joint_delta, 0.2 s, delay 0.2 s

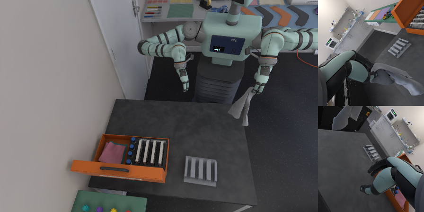R joints 55 70 -29 134 99 -97 72, 425 -181 221, 0 0 -100, 88 47 0, 36, tips 13 15 104, 18 64 105, 4 64 105. L joints 120 68 -79 108 117 -101 104, 503 148 375, 0 0 -100, -100 -8 0, 0, tips 13 -36 103, 18 -47 105, 3 -46 105. Torso joints 244. Base. Camera 1122 -37 1010, -54 -25 -80, -31 95 -8

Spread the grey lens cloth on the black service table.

R500500500500500500500499t500500500i500500500m500500500 Lt501485493i498512495m501506497 B500500500
